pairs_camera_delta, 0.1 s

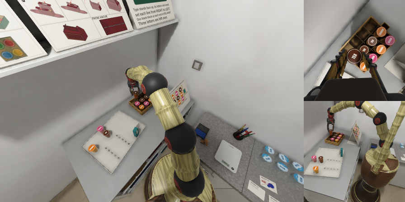R -166 -87 1026, -1 46 89, 100 -2 2, 52. Base. Camera 1751, 0 -65 -76

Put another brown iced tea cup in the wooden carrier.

position x=+32 y=-37 z=+34 rotation rx=+0.5 ry=+0.1 rz=+0.0 grip=-9 | base forward=+0 left=+0 turn_left=+0.0
